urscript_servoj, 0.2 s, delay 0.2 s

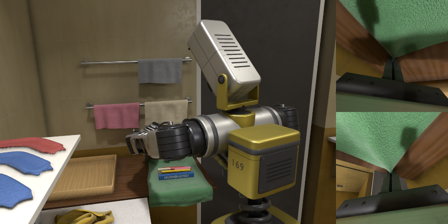R joints 78 18 -94 68 61 -84 115, 573 -153 21, 23 -30 -93, 87 49 6, 3. L joints 72 7 -78 49 49 -73 71, 645 96 22, 39 12 -91, -44 89 -7, 3. Torso joints 411. Base. Camera -528 501 571, 89 -41 -23, -42 -91 -3
servoj([1.3628, 0.3198, -1.6407, 1.1855, 1.0609, -1.4735, 2.0129]) # right
rq_move(248) # right
servoj([1.2535, 0.1299, -1.3665, 0.8475, 0.8639, -1.2689, 1.2474]) # left
rq_move(248) # left
set_torso([0.411])
set_base([0.000, 0.000, 0.0000])

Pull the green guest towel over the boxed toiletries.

servoj([1.3603, 0.3193, -1.6386, 1.1582, 1.0313, -1.4249, 1.9868]) # right
servoj([1.2516, 0.1123, -1.3534, 0.7938, 0.8528, -1.1937, 1.2121]) # left
